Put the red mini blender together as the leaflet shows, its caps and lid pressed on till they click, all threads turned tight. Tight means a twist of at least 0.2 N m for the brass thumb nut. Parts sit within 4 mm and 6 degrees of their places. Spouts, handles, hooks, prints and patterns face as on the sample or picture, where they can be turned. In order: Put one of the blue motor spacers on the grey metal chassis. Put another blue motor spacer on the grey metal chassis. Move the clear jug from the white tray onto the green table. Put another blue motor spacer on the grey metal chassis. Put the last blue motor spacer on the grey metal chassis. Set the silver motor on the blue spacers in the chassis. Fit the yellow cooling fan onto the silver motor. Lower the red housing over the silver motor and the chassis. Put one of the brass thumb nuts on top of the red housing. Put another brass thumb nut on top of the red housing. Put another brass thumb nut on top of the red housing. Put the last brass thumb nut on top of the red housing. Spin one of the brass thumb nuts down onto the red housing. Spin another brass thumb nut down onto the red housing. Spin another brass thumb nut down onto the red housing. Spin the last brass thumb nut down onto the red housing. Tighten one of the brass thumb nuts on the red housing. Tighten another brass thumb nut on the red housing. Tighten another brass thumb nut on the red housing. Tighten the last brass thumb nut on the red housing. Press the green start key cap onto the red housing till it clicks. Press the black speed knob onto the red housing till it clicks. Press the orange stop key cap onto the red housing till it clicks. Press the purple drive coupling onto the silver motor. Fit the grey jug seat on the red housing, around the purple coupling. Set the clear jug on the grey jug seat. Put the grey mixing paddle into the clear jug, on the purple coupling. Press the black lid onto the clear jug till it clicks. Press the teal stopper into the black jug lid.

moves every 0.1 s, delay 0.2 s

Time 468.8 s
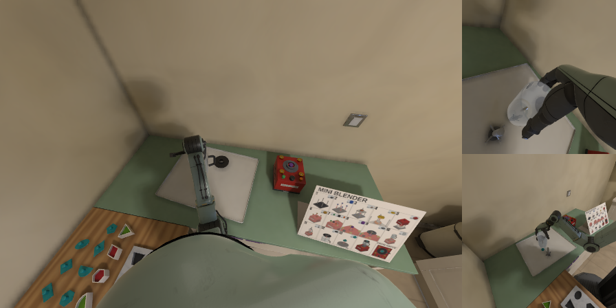C549 R458666384500600499487501599107t519491649i531620650m508615650r487552568e483658286 E471549

R554490503500506499500
R554490503500506499500
R554490502500506499500t498520503i500493501
R553490501499506499500
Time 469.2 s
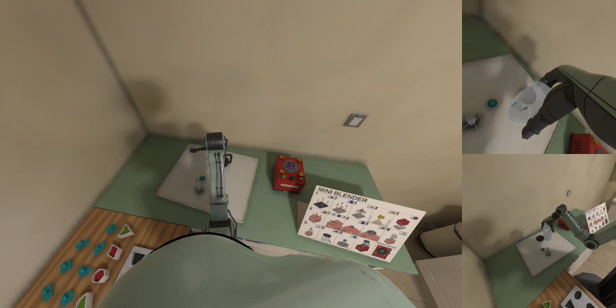C549 R482663385500600499495501600107t519491649i531620650m508615650r487552568e491658288 E471549

R553490502500506499500
R554490503500506499500
R554490502499506500500
R553490502500506500500t500517503m500484499
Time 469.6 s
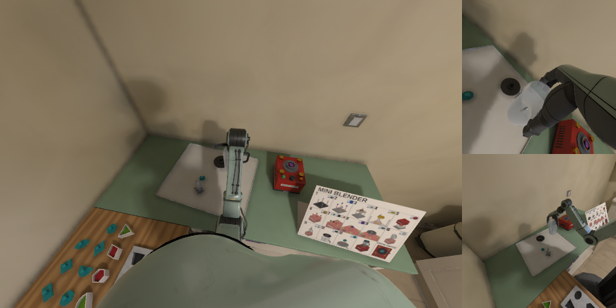C549 R506659386500600498504502600104t518494649i531618650m508615650r487552568e500656291 E471549

R553490502500506499500
R554490502500506499500
R553489502500506499500
R554490502500506499500
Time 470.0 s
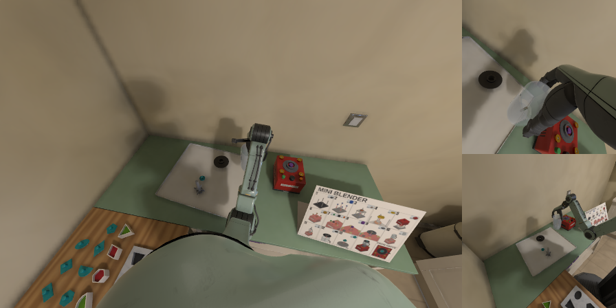C549 R529655387500600497513502599104t518493649i531618650m508615650r487552568e510653294 E471549

R554490502500506499500
R553490502500506499500
R553490502500506499500
R553490502500506499500
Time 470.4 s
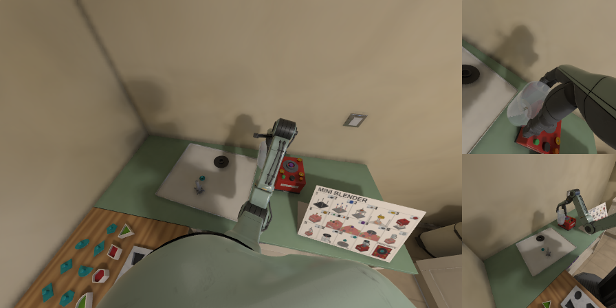C549 R553651388500600497522503598104t519493649i531618650m508615650r487552568e521647298 E471549

R553489502500506499500
R553489502500506499500
R551491501500505499500t501518503m499484499
R537500501501504499500
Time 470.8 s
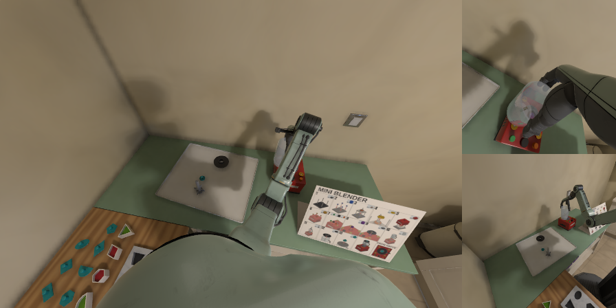C549 R577647389500600496531504595104t519493649i531618650m508615650r487552568e533639302 E471549

R521508501
R508507500
R501501500500501499500
hold
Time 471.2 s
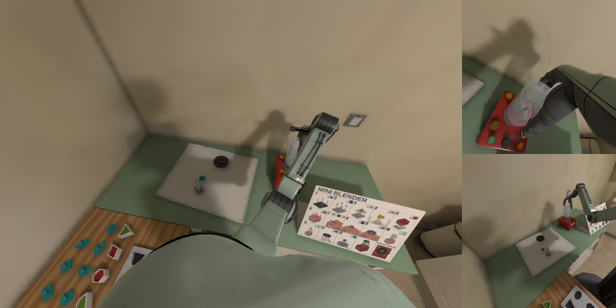C549 R591648390500600496535503594104t520493649i531618650m507615650r487552568e541634303 E471549

hold
R499505500
R499510500
R498511500500499500500
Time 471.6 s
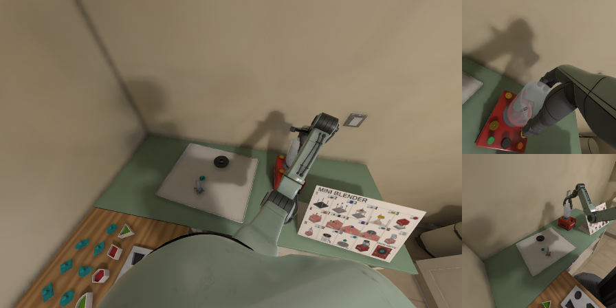C549 R592648390500600497536503593104t520493649i531618650m507615650r487552568e541634303 E471549

R499508500
R500506500t499517503
R500504499
R500502499
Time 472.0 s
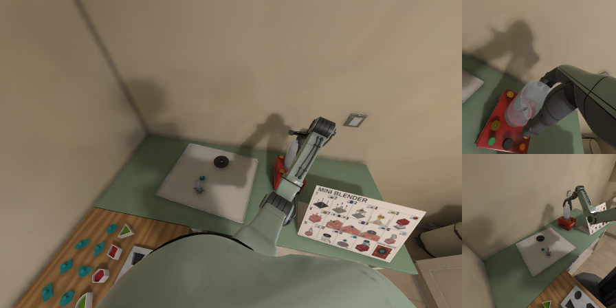C549 R591653390500600496535503594104t520493649i531618650m507615650r487552568e540636302 E471549

hold
R499499500
hold
hold
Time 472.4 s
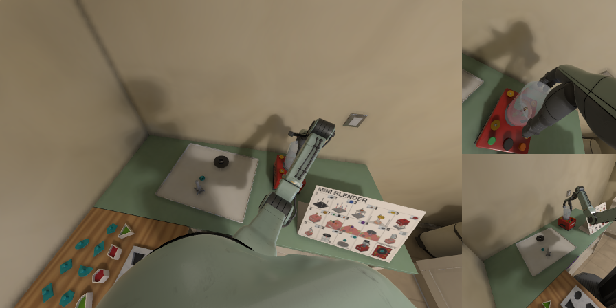C549 R591654390500600496535503594105t520493649i531618650m507615650r487552568e540636301 E471549

R500501500
R500503499
R500504499t498517503m501484500
R500503500
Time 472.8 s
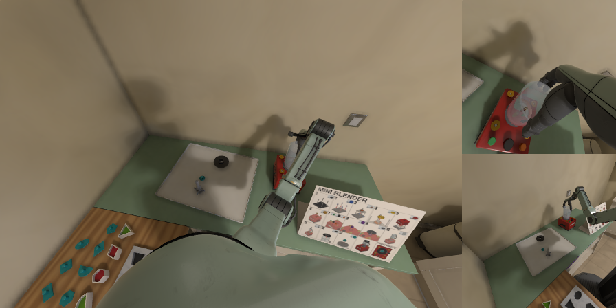C549 R591655390500600496535503594105t520493649i531618650m507615650r487552568e539636301 E471549

hold
R499500499
hold
hold
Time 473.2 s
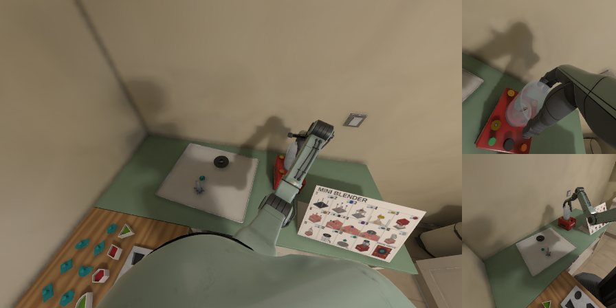C549 R591656390500600497535503594105t519492649i531618650m508615651r487552568e539637301 E471549

R500501500t499513503i499497501m500488500
Rt500504501i500499500m500496500
Rt500501500i500501500m500501500
Rt500501500
Rm500501500
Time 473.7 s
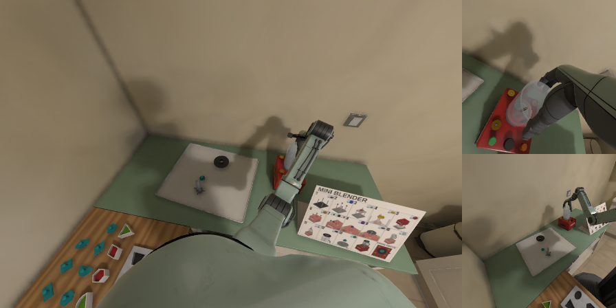C549 R591656390500600497535503594108t519490648i531618650m508615651r487552568e539637301 E471549

Rt500499500i500501500m500501500
Rt500498499i500502500m500503500
Rt500497499i499504499m500507500r500498503
Ri499504499m500508500r500499506
Ri499504499r500499506
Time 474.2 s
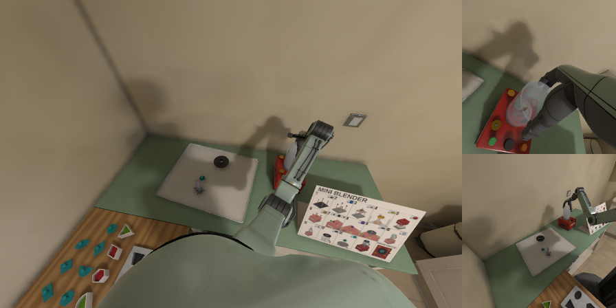C549 R591656390500600497535503594112t519489648i532622650m508617651r487552568e539637301 E471549

Ri500502500m500503499r500499507
Rt501500500i500499500r500498505
Rr500498504
Rr500499502
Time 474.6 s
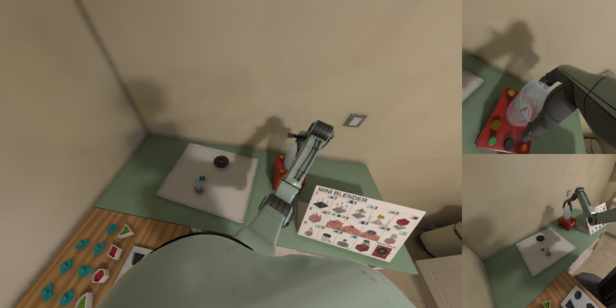C549 R591657390500600496535503594115t519487647i531626649m508625650r487550576e539637301 E471549

hold
Rr500500501
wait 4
R500499500
R500495500
R500491499
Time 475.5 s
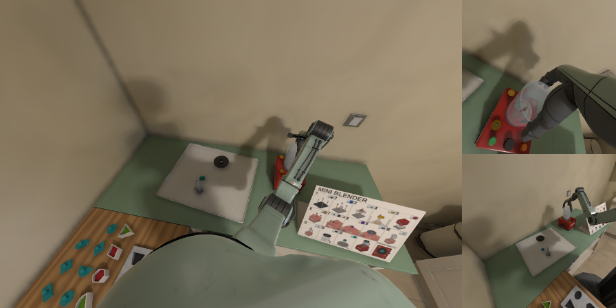C549 R591656390500600497535503594115t520487647i531625649m508626650r487548580e539637301 E471549

R500493499
hold
hold
hold
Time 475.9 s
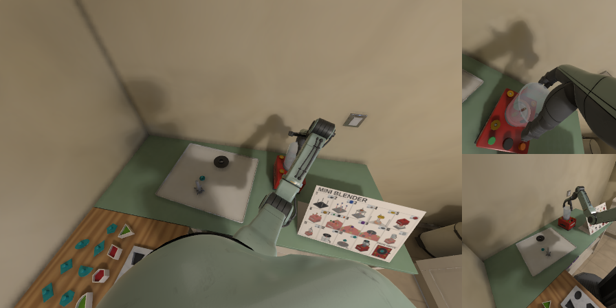C549 R591654390500600497535503594115t520487647i531625649m508626650r487548580e540636301 E471549

R499489500t500508501i500494501m500497500
R498476500t500511501i500490501m500494500
R490466498t500513501i500489501m500491500
R480465496501500500500t500511500i500490500m500490500
R466480494t500511500i500490500m500489500
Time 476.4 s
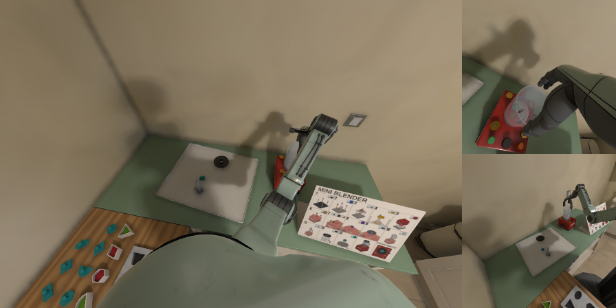C549 R590647390500600497535503594104t520496648i531617650m508621650r487548580e540635302 E471549

R455498492501500499500t500511500i500489500m500489500
R452510491502500499500t500511500i500489500m500489500
R452515491t500511500i500489500m500489500
R452517491501500500500t500511500i500490500m500489500
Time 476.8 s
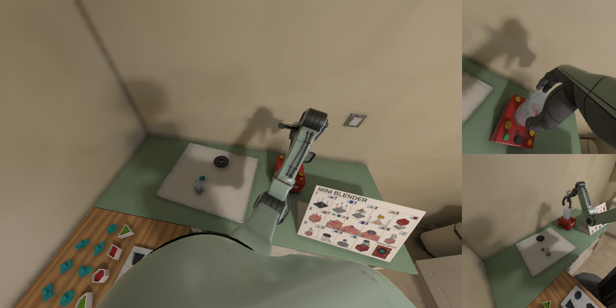C549 R573641386502600500535499594072t520512649i531601650m508606650r487548580e532641301 E471549

R452517491502499500500t500509500i500490500m500489500
R453517491t500508500i500489500m500489500
R453516491501500500500t500508500i500489500m500489500
R453516492501500500500t500509500i500489500m500489500
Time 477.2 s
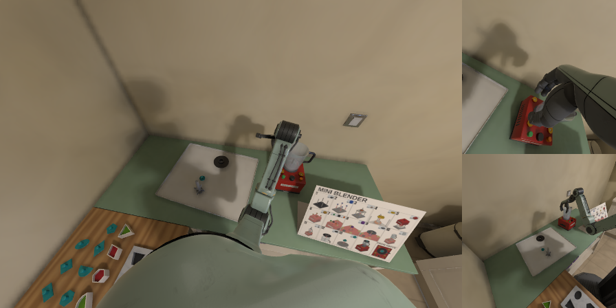C549 R554648383503600503535497594050t520523649i531590650m508593650r487548580e521649296 E471549

R453516492501500500500t500509500i500495500m500490500
R454516491502499500500t500502500i500496500m500495500
R454516491502499500500t500503500m500496500
R453516491i500497499m500499499
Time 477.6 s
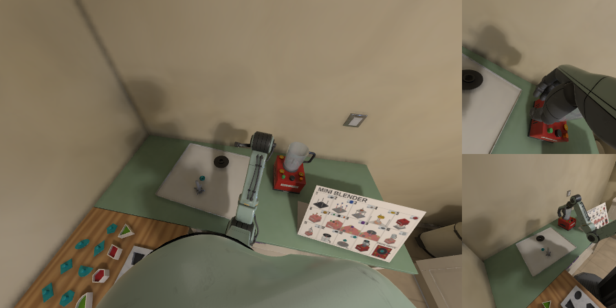C549 R533655379503600505535494594027t520533649i531579650m508580650r487548580e509657287 E471549

R453516491501500500500t500508498i500495499m500496499r500500498
R454516492502500500500t500501500i500501500m500499500r500500501
R454517492502499500500t500503499i500499500m500499500r500500499
R453516491502499500500t500497501i500503501m500501501r500500501
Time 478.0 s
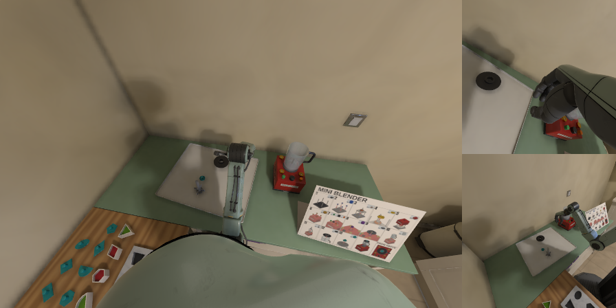C549 R513662375504600508534491593019t520537648i531574649m508576649r487548579e499662277 E471549

R453516491502500500500
R454516491i500502500
R454516492502499500500
R454516492502499500500
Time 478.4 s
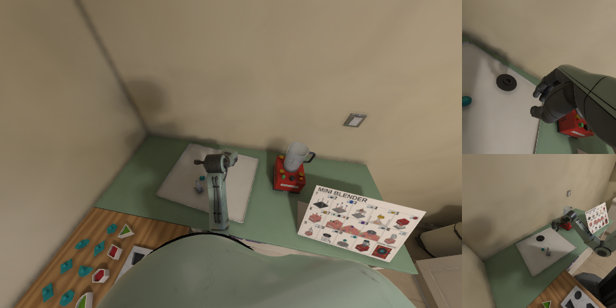C549 R492669372505599511534488593023t520535649i531577650m508577650r487548580e492665267 E471549

R454516491
R453516491502500500500
R453516491
R454516492502499500500
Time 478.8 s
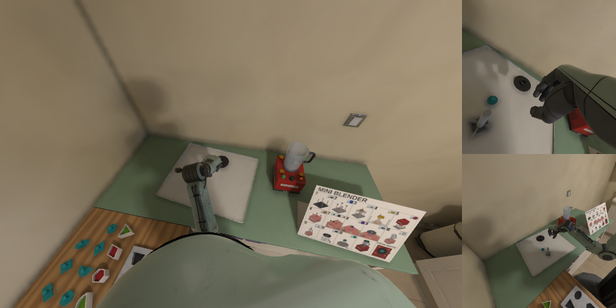C549 R472676368506599513534485593023t520535649i531577650m508577650r487548580e488667261 E471549

R458516493
R471518494
R485517497
R495511499501500501500
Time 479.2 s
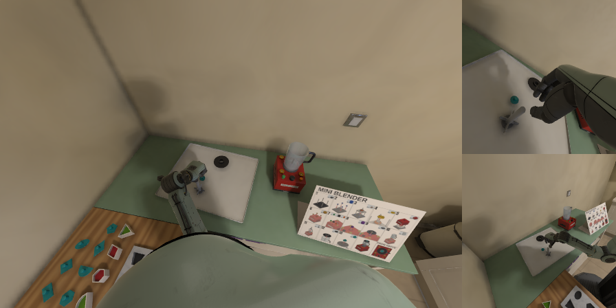C549 R452684364507598516533483593023t520535649i531577650m508577650r487548580e484667258 E471549

hold
hold
hold
R501507501499500500500
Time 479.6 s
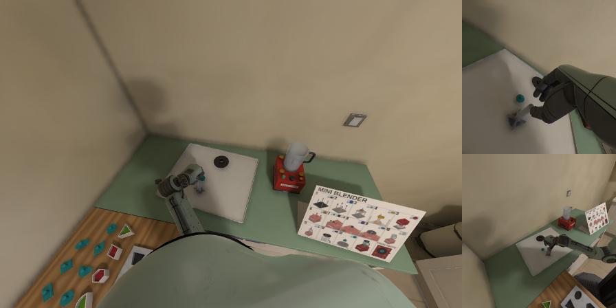C549 R450687364506598517533482593023t520535649i531577650m508577650r487548580e484667257 E471549

R501514501
R501515500
R500513500
R500511500
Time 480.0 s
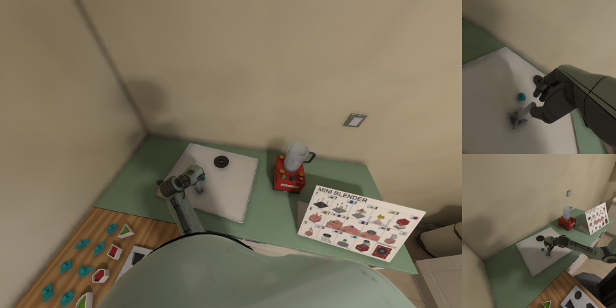C549 R451691364506599516533483593023t520535649i531577650m508577650r487548580e485667257 E471549

R500509500
R500506500
hold
hold
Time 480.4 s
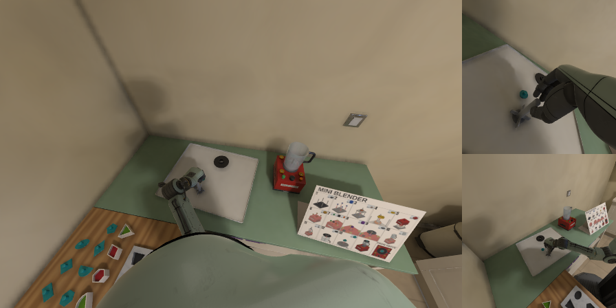C549 R451695364506599516533483593023t520535649i531577650m508577650r487548580e486667256 E471549

hold
Rt500504500i500497500m500496500
Rt500505500i500495500m500495500
Rt500505500m500494500
Rt499504500i500495500m500494500
Rt499504500i500495500m500494500
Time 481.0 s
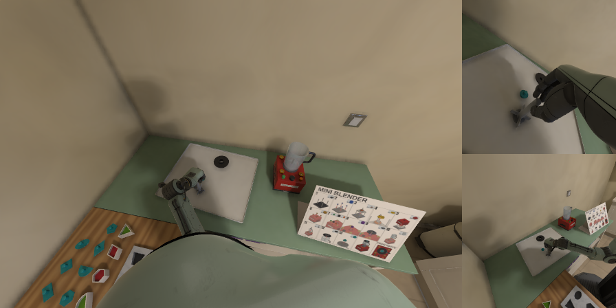C549 R451696364506599516533483593018t520538649i531575650m508574650r487548580e486667255 E471549

Rt500499500i500495500m500499499
Rt501504498i500499499m500498498
Rt501511497i499498499m500496498r500501497
Rt501515496i499497498m499494498r500500496
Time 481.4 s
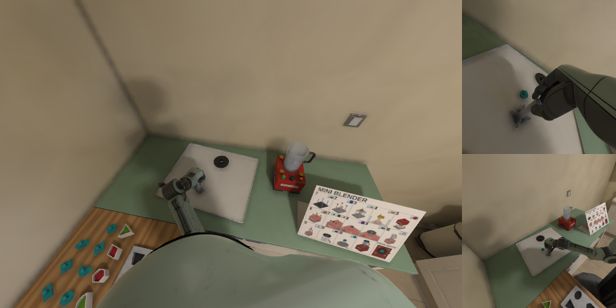C549 R451695364506598516533483593012t519539649i531570650m508570651r487548580e486667255 E471549

Rt501510497m499495498
Rr500500497
Rr500500497
R500496500r500500497
